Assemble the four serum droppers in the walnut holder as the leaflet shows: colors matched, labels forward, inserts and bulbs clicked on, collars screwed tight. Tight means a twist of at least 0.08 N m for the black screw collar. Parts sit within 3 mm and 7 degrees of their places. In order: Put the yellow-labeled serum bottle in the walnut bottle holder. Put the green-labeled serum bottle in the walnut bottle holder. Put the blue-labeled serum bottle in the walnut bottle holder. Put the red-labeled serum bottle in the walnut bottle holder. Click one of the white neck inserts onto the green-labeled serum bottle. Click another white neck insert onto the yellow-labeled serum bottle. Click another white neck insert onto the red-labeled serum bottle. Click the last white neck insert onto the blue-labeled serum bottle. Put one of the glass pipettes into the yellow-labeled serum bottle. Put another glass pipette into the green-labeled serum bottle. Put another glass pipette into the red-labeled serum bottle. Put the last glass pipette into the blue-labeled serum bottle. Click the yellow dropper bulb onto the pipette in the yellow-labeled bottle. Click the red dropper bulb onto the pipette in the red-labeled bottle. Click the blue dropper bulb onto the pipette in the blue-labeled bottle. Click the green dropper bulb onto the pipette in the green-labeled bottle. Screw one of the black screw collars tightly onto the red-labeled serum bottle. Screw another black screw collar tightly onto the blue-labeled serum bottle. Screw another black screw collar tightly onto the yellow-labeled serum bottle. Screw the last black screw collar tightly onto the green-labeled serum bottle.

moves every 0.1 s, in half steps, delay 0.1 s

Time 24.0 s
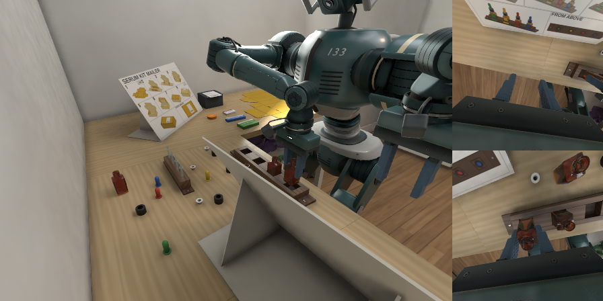C530 R545598384500600500451500587033e497525440 L575570333500600500451500587047e647534322

hold
hold
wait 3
R499508502
R501516503
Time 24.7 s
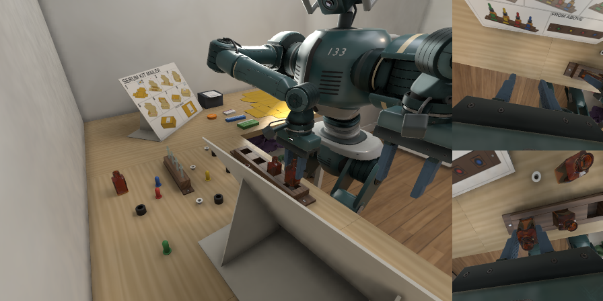C530 R545598384500600500451500587033e497525439 L575570333500600500451500587047e647534322

R502522501
R502526501
R500526500
R500522500
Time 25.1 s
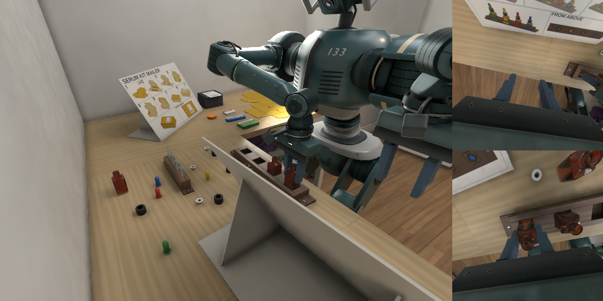C530 R545603384500600500451500587033e497528439 L575570333500600500451500587047e647534322

R500516500
R500510500
R500506500
hold
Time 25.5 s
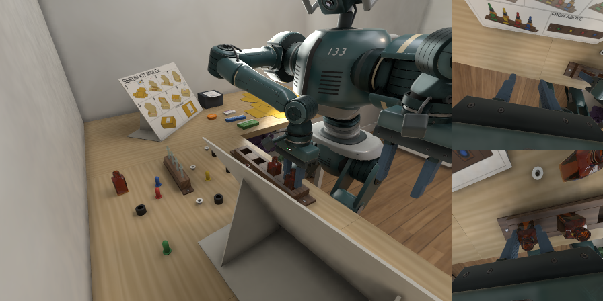C530 R545606384500600500451500587033e497529438 L575570333500600500451500587047e647534322

hold
R500506500500500500514
hold
hold
hold
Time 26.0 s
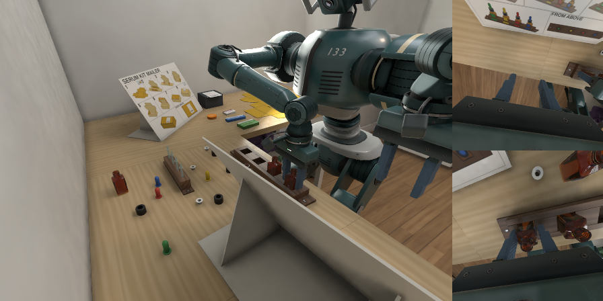C530 R545607384500600500451500587046e497530438 L575570333500600500451500587047e647534322

R500498500 L500500500
hold
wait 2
R500480500500500500511
R500460500
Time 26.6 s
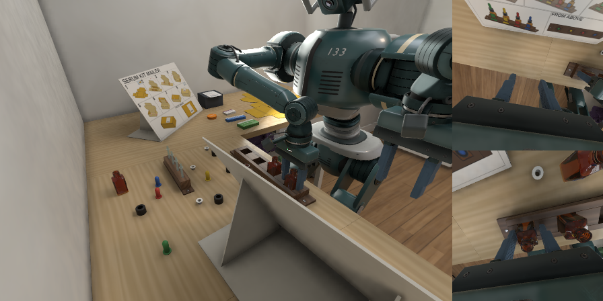C530 R545606384500600500451500587048e497530438 L575570333500600500451500587047e647534322

R500440500
R499432502
R490438505500498500500
R475452510500494500500
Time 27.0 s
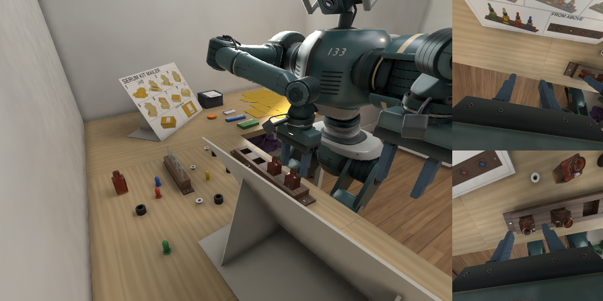C530 R545593384500600500451500587058e497524440 L575570333500600500451500587047e647534322

R452464517500490500500
R430474525500488500500
R414490529500486500500e462492561
R410504532502484501500
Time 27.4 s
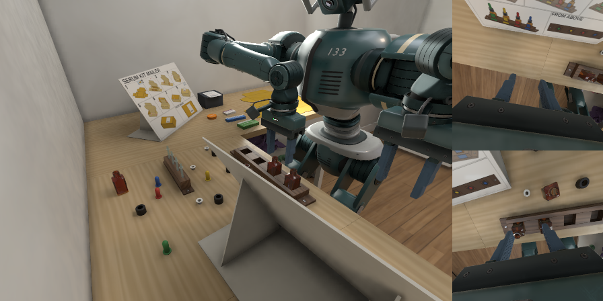C530 R535586388500600499445500584058e491520448 L575570332500600500451500587047e647534322

R416520530502486501500
R425532527500488500500
R445534520500490500500
R467530512
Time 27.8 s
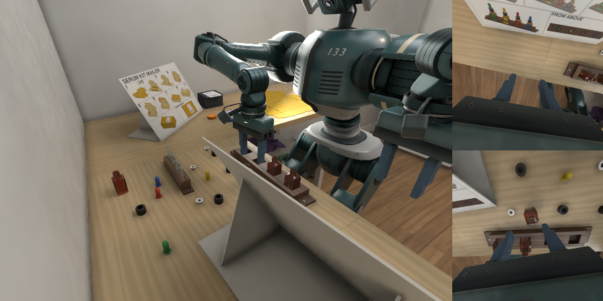C530 R516591395500600500436500577058e484522461 L575570333500600500451500587047e647534322

R485518505502498501500
hold
hold
R500500500
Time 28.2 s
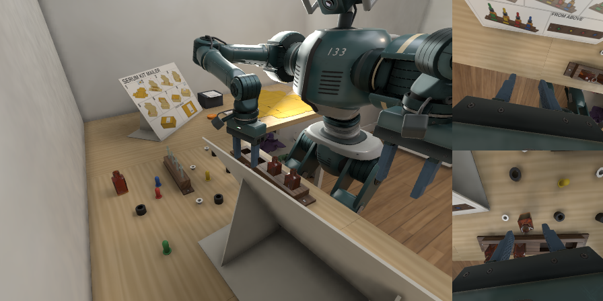C530 R513594396500600500434500575058e483524463 L575570333500600500451500587047e647534322

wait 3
R502512497
R503528495500498500500
R505540496
R503544499
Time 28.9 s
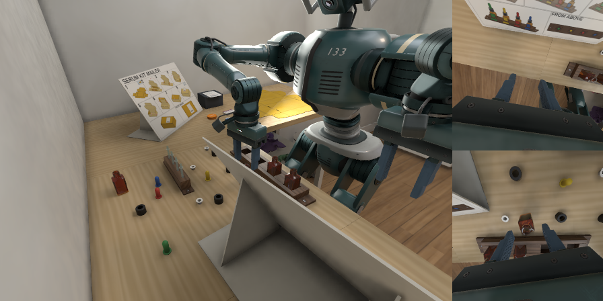C530 R513597395500600500434500575058e483526462 L575570333500600500451500587047e647534322

R500542500
R500534500
R500526500
R500516500
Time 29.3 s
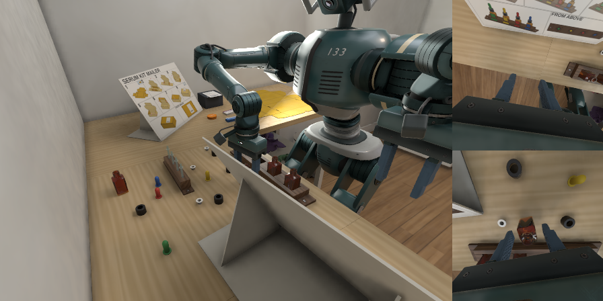C530 R514606395500600500434500575058e483531461 L575570333500600500451500587047e647534322

R500508500
hold
hold
R500500500500500500466
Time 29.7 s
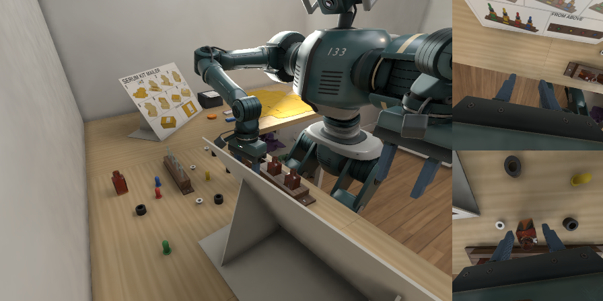C530 R514608395500600500434500575058e483532461 L575570333500600500451500587047e647534322

hold
hold
hold
hold
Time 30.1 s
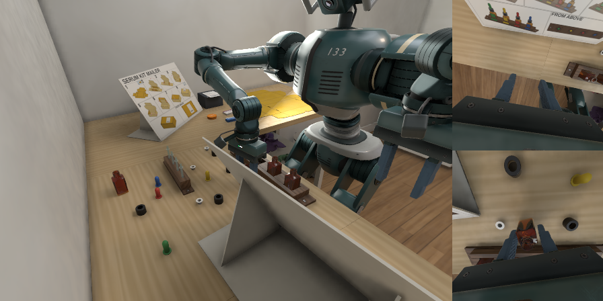C530 R514608395500600500434500575037e483532461 L575570333500600500451500587047e647534322

hold
hold
hold
R500482500
R501462506500502500500
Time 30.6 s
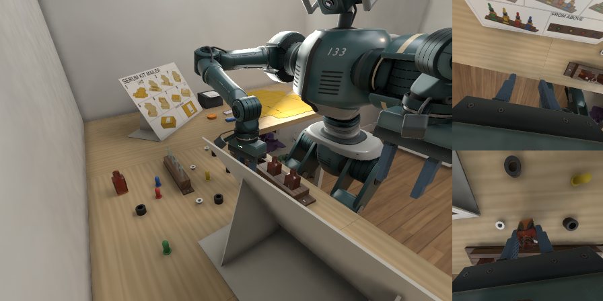C530 R514608395500600500434500575033e483532461 L575570333500600500451500587047e647534322

R502452523500504500500
R503450544500508500500
R503456568500510500500
R504464589500512500500e484468579
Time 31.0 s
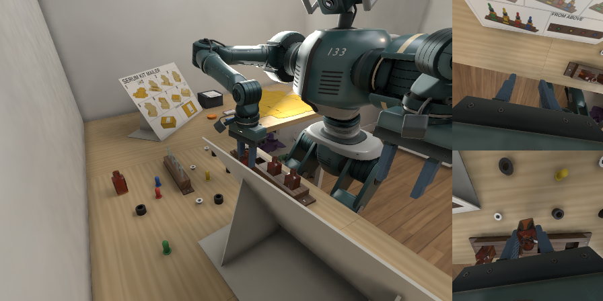C530 R514597402500600500437500578033e482527466 L575570332500600500451500587047e647534322

R505476599500514500500e487472590
R505488602501516498500
R506504600503514499500
R506516593502512501500
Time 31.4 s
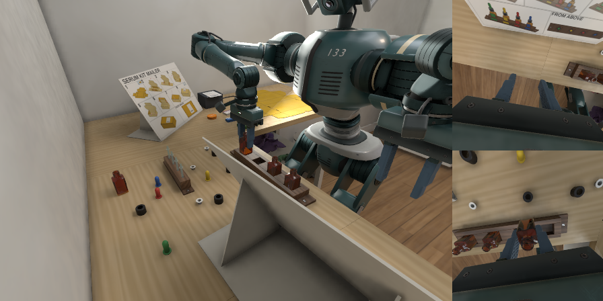C530 R515593423500600499445501584033e479522485 L575570333500600500451500587047e647534322

R504526570502510501500
R503526544501506498500
R501516522
hold
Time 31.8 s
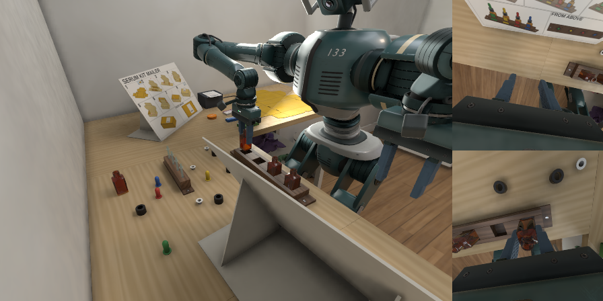C530 R516598436500600500450500587033e479524499 L575570333500600500451500587047e647534322

hold
hold
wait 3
R503508499500502500500
R504518498
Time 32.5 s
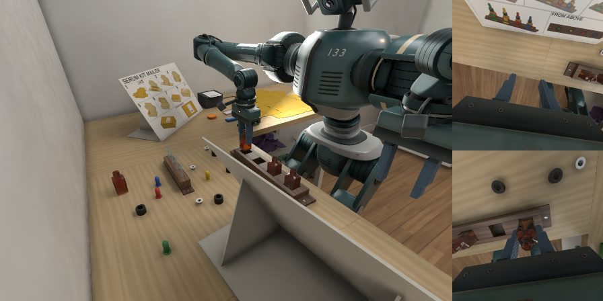C530 R516598436500600500451500587033e479525500 L575570333500600500451500587047e647534321

R503524499
R500526500
R500524500
R500522500
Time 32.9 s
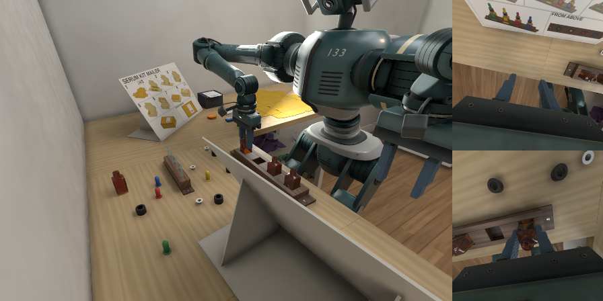C530 R516603436500600500451500587033e478528498 L575570333500600500451500587047e647534321

R498516499e501502491
R500512500
hold
hold
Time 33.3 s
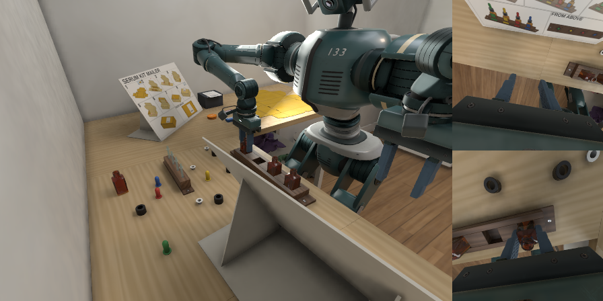C530 R516606436500600500451500587033e478528497 L575570333500600500451500587047e647534322

R500508500500500500514
hold
hold
hold
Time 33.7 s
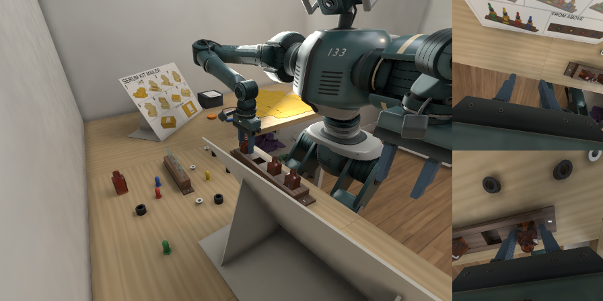C530 R516607436500600500451500587047e478529497 L575570332500600500451500587047e647534322

hold
hold
hold
R500476500500500500511
R500450500
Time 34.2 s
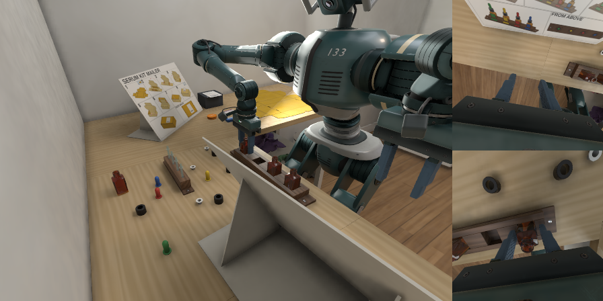C530 R516606436500600500451500587047e478529497 L575570333500600500451500587047e647534322

R498436499
R495436497499500502500
R476446490498500503500
R452460480497498505500
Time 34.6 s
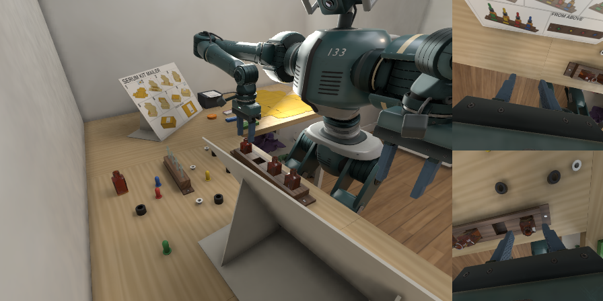C530 R515593436499600499451500587058e479522500 L575570333500600500451500587047e647534322

R422472466495498509500
R403480459494498513500e502486504
R395484457493498515500
R394488456492498514500
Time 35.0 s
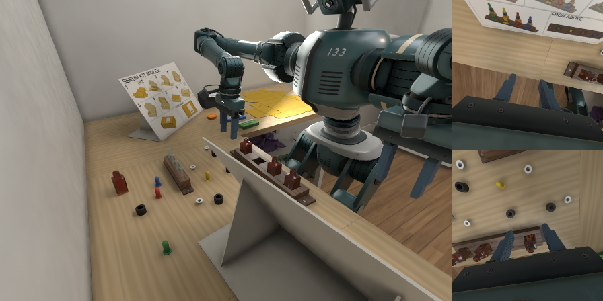C530 R498587428492600495450500587058e480519502 L575570333500600500451500587047e647534322

R394492456492498514500
R394496456492498516500
R395498454492498516500
R392500454491498515500e497504475
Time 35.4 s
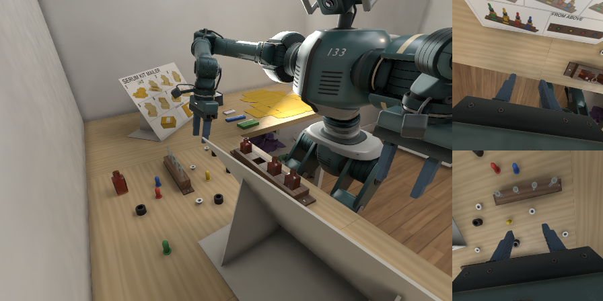C530 R475586418482598489449500586058e479520499 L575570333500600500451500587047e647534322

R392502454490496517500
R393502453490496517500
R396504452491498515500
R395506454491498515500
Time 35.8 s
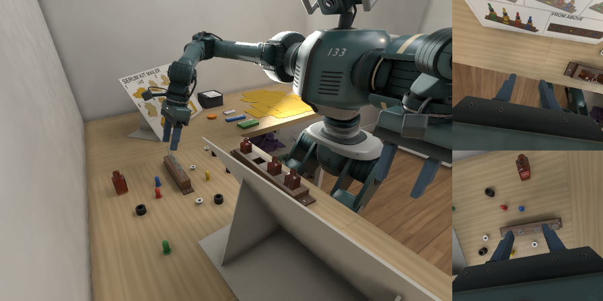C530 R451586408472594482447500585058e478522493 L575570333500600500451500587047e647534322

R395510454491498515500
R396514455491498515500
R398520456492498514500
R404524457492498514500
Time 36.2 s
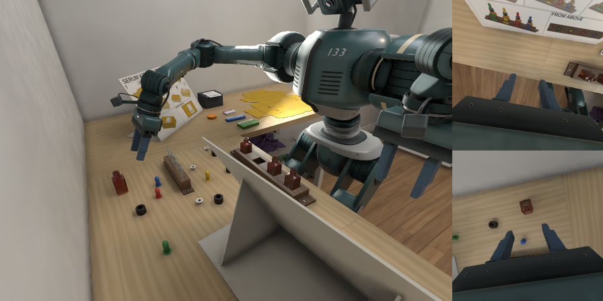C530 R431588399464590477446500584058e478528482 L575570333500600500451500587047e647534322

R425524465494498510500
R449522476496498507500
R473512486
hold
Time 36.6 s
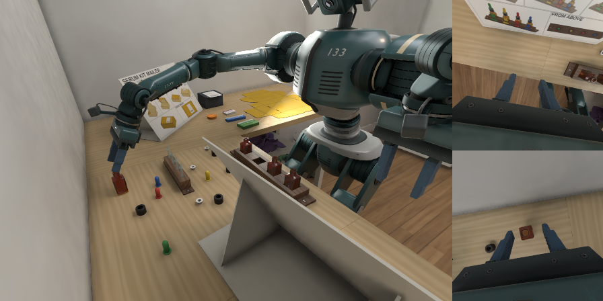C530 R414592392458586472444500583058e480535469 L575570332500600500451500587047e647534322

R501502498499500502500
hold
hold
hold
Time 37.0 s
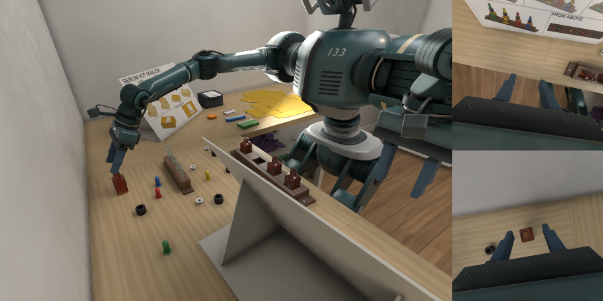C530 R414593391457586472444500583058e481536468 L575570333500600500451500587047e647534322

hold
R501512494
R504528490
R504540490500502500500
R503544495
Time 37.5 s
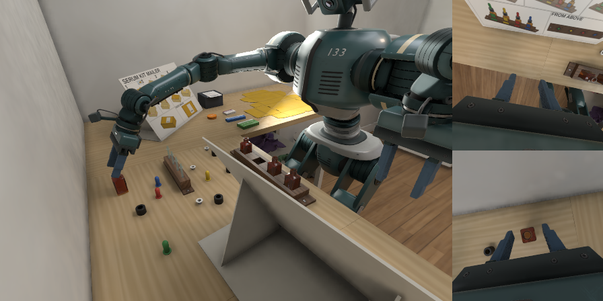C530 R414597390457586472444500583058e481538466 L575570332500600500451500587047e647534322

R502544497
R500536500
R499526502
R500518500
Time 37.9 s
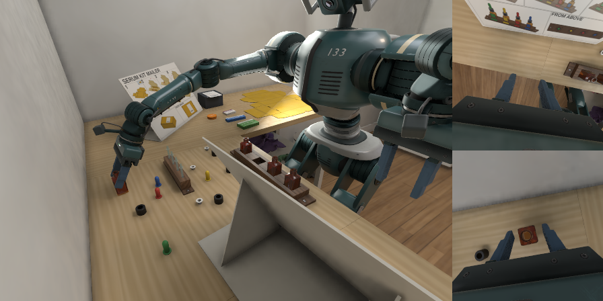C530 R414605389457586472445500584058e482542464 L575570333500600500451500587047e647534322

hold
hold
hold
R500500500500500500466
hold
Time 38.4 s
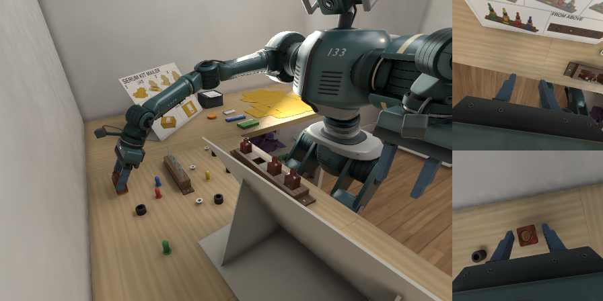C530 R414607389457586472445500584058e483544464 L575570333500600500451500587047e647534322

hold
hold
hold
hold
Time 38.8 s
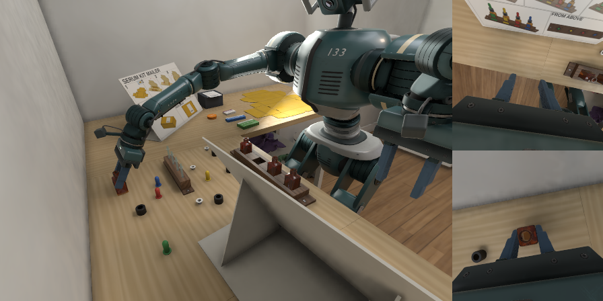C530 R414607389457586472445500584033e483544464 L575570333500600500451500587047e647534322

hold
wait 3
R501482498
R505462496
R522450488
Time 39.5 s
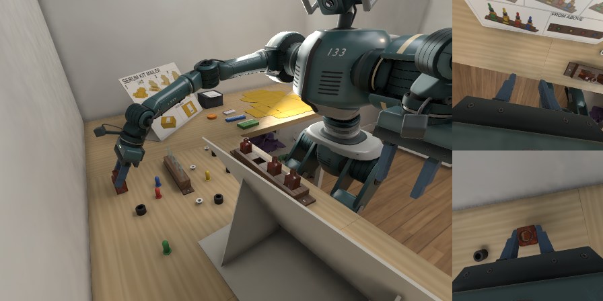C530 R415604389457586472445500584033e482543464 L575570332500600500451500587047e647534322

R542450477
R564458469500502500500
R583464464
R594472469
